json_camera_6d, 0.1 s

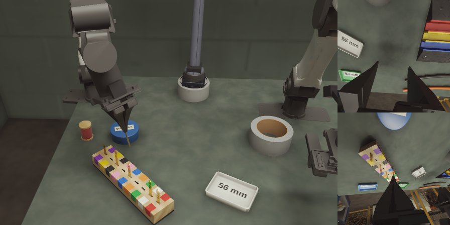R -100 33 744, 35 89 28, 84 -43 34, 0. L 315 102 653, -2 80 60, 98 13 -13, 75. Camera 583, 0 -81 -59
{"right": {"position": [-0.100, 0.033, 0.744], "rotation": [-0.426, -0.118, 0.897, 0.835, -0.433, 0.340], "gripper": 0.000}, "left": {"position": [0.315, 0.102, 0.653], "rotation": [0.186, -0.588, 0.787, 0.982, 0.132, -0.134], "gripper": 0.075}}

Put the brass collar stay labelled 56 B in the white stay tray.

{"right": {"position": [-0.073, 0.037, 0.737], "rotation": [-0.302, -0.126, 0.945, 0.863, -0.457, 0.215], "gripper": 0.000}, "left": {"position": [0.315, 0.102, 0.653], "rotation": [0.186, -0.588, 0.787, 0.982, 0.132, -0.134], "gripper": 0.075}}
